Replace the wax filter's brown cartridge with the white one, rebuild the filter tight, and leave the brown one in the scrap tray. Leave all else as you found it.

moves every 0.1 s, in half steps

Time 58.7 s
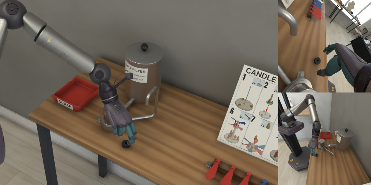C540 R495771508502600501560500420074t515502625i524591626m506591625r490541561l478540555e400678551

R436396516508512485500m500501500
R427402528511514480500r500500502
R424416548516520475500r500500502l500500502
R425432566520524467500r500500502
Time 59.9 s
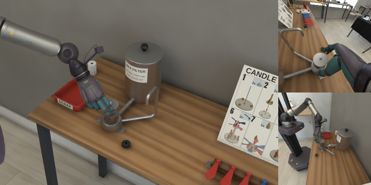C540 R479761534541590516535500406075t515502625i524592626m506592625r490540566l479539560e361688561

R516540506500500500500
R511528503
R508516500
hold
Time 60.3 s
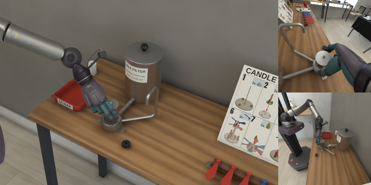C540 R481766535541590515535500406075t515502625i524592626m506592625r490540566l479539560e365691562

hold
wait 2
Rt500503500i500497500m500495500
R499498498
Rt500503500i500497500m500495500
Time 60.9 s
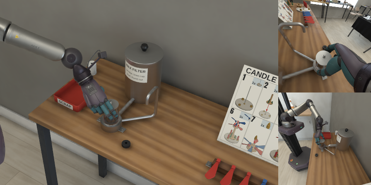C540 R481766535541590516535500406069t515504625i524589626m506587625r490540566l479539560e365691563

Rt500503500i500497500m500495500
Rt500503500i500497500m500495500
Rt500503500i500497500m500495500
Rt500503500i500497500m500495500
Rt500503500i500496500m500499500
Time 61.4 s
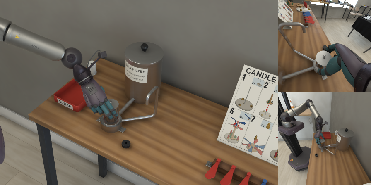C540 R481766535541590515535500406060t515508625i524585626m506581626r490540566l479539560e365691563

Rt500503500m500501500
Rt500503500i500496500
Rt500504500i500496500
Rt500504500i500500499
Rt500504500i500501500
Ri500497500m500497500
Rt500508499i500493500m500494499r500500497l500500498
Rt501513498i499490499m500492498l501500497
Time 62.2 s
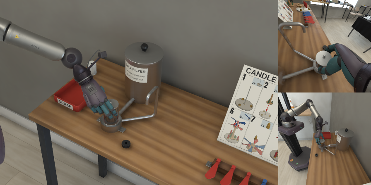C540 R481766535541590516535500406053t515513625i524581626m506581625r490540564l479539559e365691563

R499490498i499492499
R499472498t501515498i499491499m500492499r500500497l501501497
R499448498m500493499
R499428498r500500497l500500498
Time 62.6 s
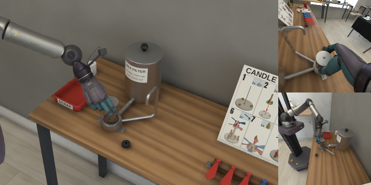C540 R481762535541590516535500406052t515513624i524580625m506580625r491540561l479540555e365690562

R498414499r500500497l500500498
R497406497
R499404496r499501497l500501498
R499404496
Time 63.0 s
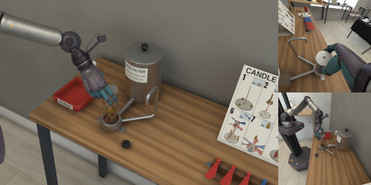C540 R481747535541590516535500406052t515513624i524580625m506580625r490541558l479540553e362683559

R513418486500502500500
R536442465500506500500t502515498r500501499l500501499
R563478443500510500500
R585516425500514500500
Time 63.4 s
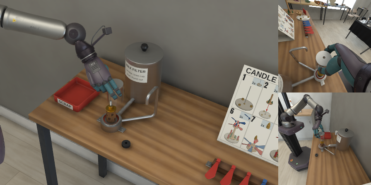C540 R487739529542590514532500405052t515513624i524580625m506580625r490542557l478541552e366679557

R599544415500516500500r500501499l500501499
R605558409500516500500
R607564406500516500500
R606566404502518499500
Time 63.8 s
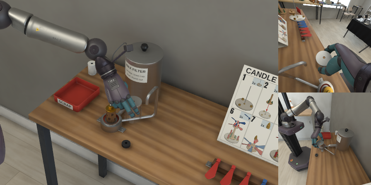C540 R504748515542590510524500403052t515513624i524580625m506580625r490542556l478542551e387682557

R604568405501518498500
R603570407501516498500
R590578419499514498500
R568588438500512500500e596570480
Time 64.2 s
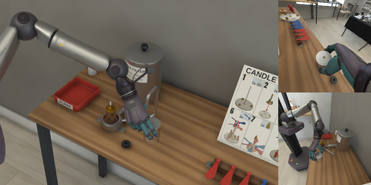C540 R520760501544590506515500401052t515513624i524580625m506580625r490542556l478542551e408691554

R543586459e567566488
R521572478e538554496
R508552490
R501534496
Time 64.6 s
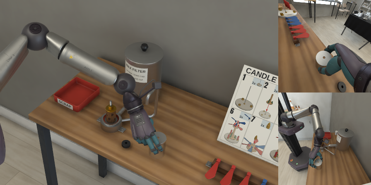C540 R524772498543590505512500401052t515513624i524580625m506580625r490542556l478542551e417700552

R501520498
R499510498
hold
hold
hold
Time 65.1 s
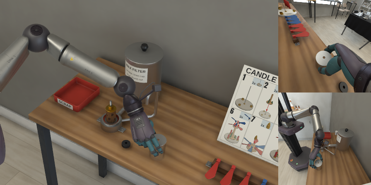C540 R524774498544590505512500401052t515513624i524580625m506580625r490542556l478542551e417702553

hold
Rt501511499i499493499m500495499
R499500498500498500500t500504500i500498500m500498500
Rt500499500i500501500m500501500
R499498496500496500500t500497500i500503500m500503500
R493488496t500495500i500505500m500505500
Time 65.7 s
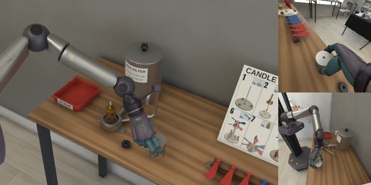C540 R524774498543590506514500401057t515510624i524583625m506582625r490542556l478542551e417701553

R486474495t500489500i500511500m500511500r500500503l501498502
R476450494502502499500t500492500i500509500m500509500r500499504l500499503
R467432493i500505500r500500505l500499504
R461422492r500500504l500499503
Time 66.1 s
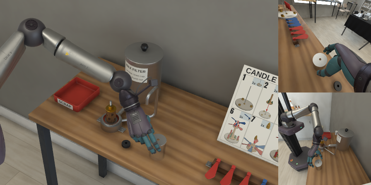C540 R521766497544590506513500401075t515502624i524592626m506592625r490542561l478541555e414696553

R461420492500502500500r500500504l501497504
R467434493l501498503
R476450494l501499503
R484470496r500500502
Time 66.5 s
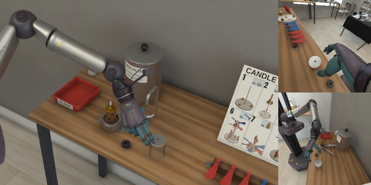C540 R516756497544590506513500401076t515501624i524592626m506592625r490542564l479538558e408689553

Rr500499501
Rr500499501l500501501
Rr500499501
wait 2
Ri500501500m500499500
Rt500497500i498504500m499486497
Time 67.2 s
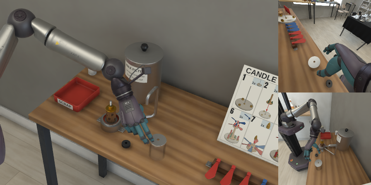C540 R515755496544590506513500401076t515501624i524592626m506592625r490540566l479539560e407687553

Rt500492500i495509500m499465482
Rt500489499i493511498m500458463
Rt500490499i493509498m501469455
hold
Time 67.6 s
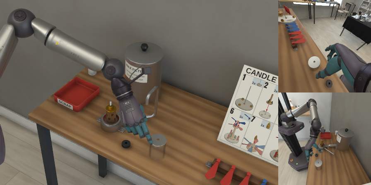C540 R515755496544590506513500401070t515490624i517604624m505547590r490540566l479539560e407687553

hold
Rm500499496
hold
R493498504t500516501i500488502
R481494514500498500500m500500499
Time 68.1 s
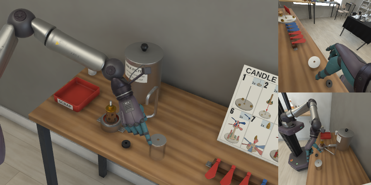C540 R515755497544590506513500401067t515491624i515603624m506544575r490540566l479539560e407687553

R459486532501494502500t500514501i500487501
R434480554501488502500t500511500i500489500
R412476572499486502500t500513500i500489500
R395474587499482502500t500513500i500489500
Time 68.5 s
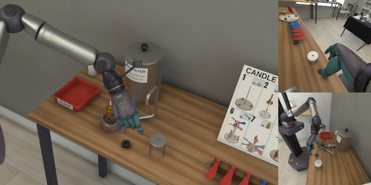C540 R506752504543590508517500402040t515510625i515586626m506544574r490540566l479539560e396684556

R387472594499482504500t500511500i500489500e360480518
R382470597499480504500t500509500i500488500
R384474597499480504500t500500499i500497500
R388482597499480504500t501506499i501492499m500500498r500500498l500500498
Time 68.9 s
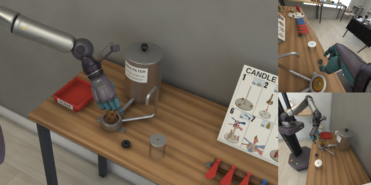C540 R488748520540591511528500404022t515521624i515573626m506544574r490540566l479539560e373681558

R415506584499484504500t500499500i500497500m500500501r499500500l500499500
R455538562501490502500t500506500i500492499m500500499r500500499l500500499
R492564539501494502500t499500500i499500500m500500501r500500501l500500501
R515574525r500500501
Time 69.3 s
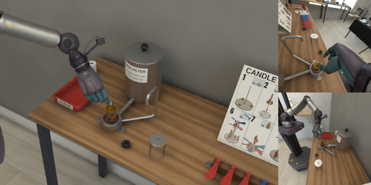C540 R478752532538591514535500406016t515524624i515568625m506544573r490540565l478539559e362683559

R520566513t500499500
R517550508i500501500
R511530503
hold
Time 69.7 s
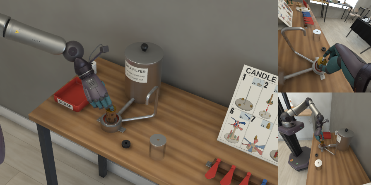C540 R481761535537592514535500406019t515523624i515570625m506544574r490540566l478539560e366687561

hold
R501502498
hold
hold
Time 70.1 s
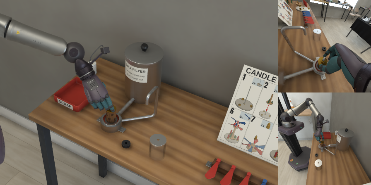C540 R482762535537592514535500406019t515523624i515570625m506544574r490540566l478539560e367688561

hold
Rt500504500i500496500
hold
R499496496t500504500i500496500
Rt500504500i500496500
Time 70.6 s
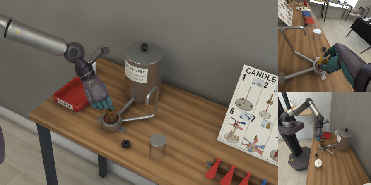C540 R482762535537592514535500406013t515527624i515567625m506544574r490540566l478539560e367688561

Ri500496500
Rt500503500i500495500
Rt500503500i500495500
Rt500503500i500495500
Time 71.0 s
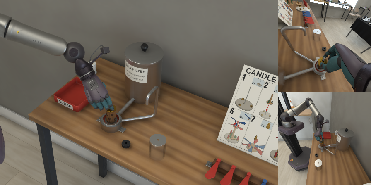C540 R482761535537592514535500406007t515530624i515562626m506544574r490540566l478539560e367688561

Rt500500499i500499500
R499500498t500505498i501495498m500500499r500500499l501500499
Rt501509498i502491497m500500497r500500497l501500497
Rt501511497i502489496
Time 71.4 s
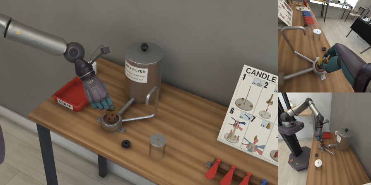C540 R482762535537592514535500406006t515531624i516561625m506544573r490540565l479539559e367688561

R499490498m500500497r500500497l501500497
R499474498m500500497r500500497l501500497
R499450498m500500497
R498430499m500500497r500500497l500500498
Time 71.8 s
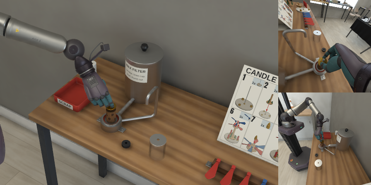C540 R482757535537592514535500406005t515532624i516560625m506544569r490540561l479539555e366686561

R491418496m500500497r500501497l500500498
R480418495
R457450493t502510498m500500497r500501498l500501498
R426506489
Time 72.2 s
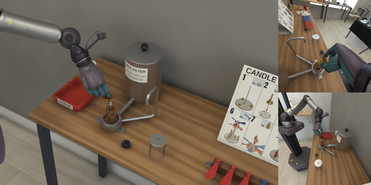C540 R478746534537592514535500407006t515532624i516560625m506544565r490541558l479540552e361681557

R403558487500498500500m500500497r500501498
R390588487
R390600487i501490497m500501498r499501499l500501499
R394606486500498500500
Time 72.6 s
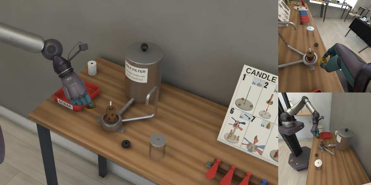C540 R461760533537592515536500407006t515532624i516560625m507545563r490542556l478541551e347684556

R411608487
R435606489
R458594491
R478576494
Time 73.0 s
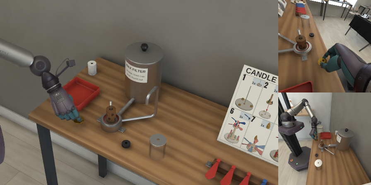C540 R451777532538591515537500407006t515532624i516561625m507545562r490542556l478541551e339691556

R491554496
R497536497
R499520498
hold
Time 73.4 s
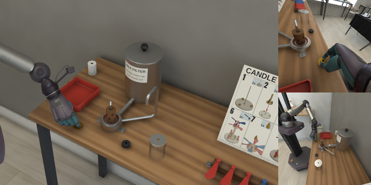C540 R450783532537592515537500407006t515532624i516561625m507545562r490542556l478541551e340695558

hold
hold
R499500498500498500500t501508498i501492498r500501500
Rt500503499i500497499
Rt500499500i500501500r500499500
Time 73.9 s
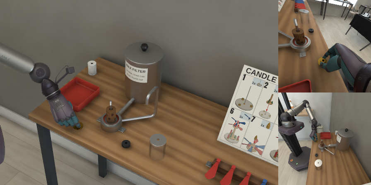C540 R450783532537592515537500407006t516532624i515561625m507545562r490543556l478541551e341695558

R499498498500498500500t500497500i500503500r500499500
R495486495t500495500i500505500
R488472493t500492500i500509500m500499505r500500503l500500503
R480450489t500494500i500507500m500499504r500499504l500499503e462480475
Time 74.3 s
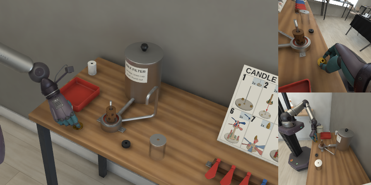C540 R449781532537592515538500408014t515526624i515567625m507545563r490542557l478541552e340694557

R473436487500502500500m500498508r500499507l501498506e454476467
R475438486m500499507
R478450489m500500506r500500504l500500503
R488470493m500501504r500500502l500500502
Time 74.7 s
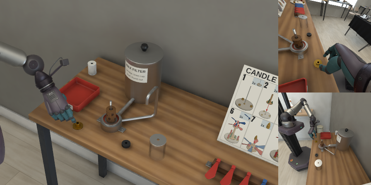C540 R445772530537592515538500407019t515523624i515571625m507543572r490540564l479539557e333690552

R495484495r500500502
hold
Rl501500501
R499498498
hold
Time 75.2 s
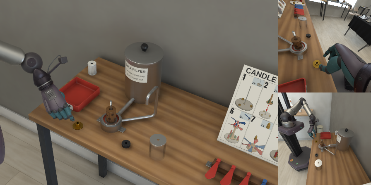C540 R444770530537592515537500407019t515523624i515571625m507544574r490540566l479539559e332689551

hold
Rt500497501i500505501m499500504
Rt499486502i501516502m499503520
Rt500474501i504526501m498524542
Rt500470498i506524499m499549545
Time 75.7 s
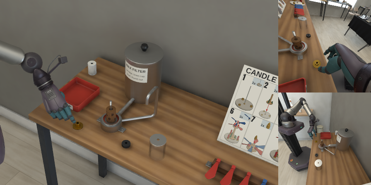C540 R444770530537592515537500407043t515510626i517587628m505547597r490541566l479539559e332689551

Rt500478497i506519497m500557529
Ri505510497m502537508
Rt500496499m502519500
hold
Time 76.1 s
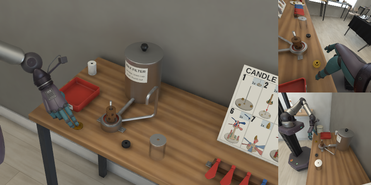C540 R444770530537592515537500407096t515488623i524606624m506602625r490541566l479539559e332689551

R501498498t500505501i500492501m500493500
R512492499t500512502i500484502m500489500
R529482500502502499500t500514501i500485501m500489500
R555466503t500512500i500488500m500488500
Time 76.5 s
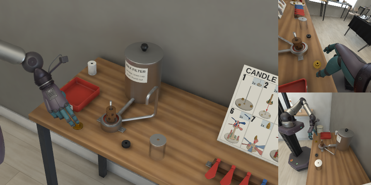C540 R446769530537592515537500407080t515499625i524592626m506595625r490541566l479539559e333688552

R578452505501502498500t500510500i500490500m500488500
R601440505t500510500i500496500m500490500
R614436508501502498500t500505500i500496500
R619448509t500503500
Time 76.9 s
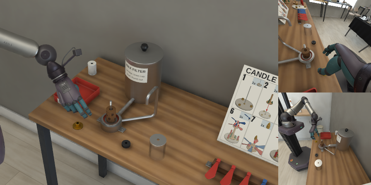C540 R460761531538591515536500407058t515510625i524584626m506582626r490541566l479539559e345685556

R613472510501502498500t500500499i500499500m500499500
R590508510t500505500i500498500m500496500r500500499l500500499
R567540510t500501500i500499500m500499500r500499500l500500501
R546558510t500501500m500501500
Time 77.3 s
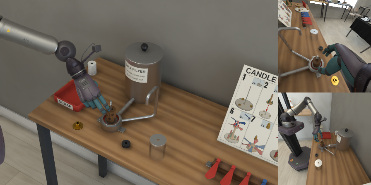C540 R476760533539591515535500406052t515513624i524581626m506580626r490540565l479539559e361686560

R531562508r500500501l500500501
R522550506
R513534503
R508518500
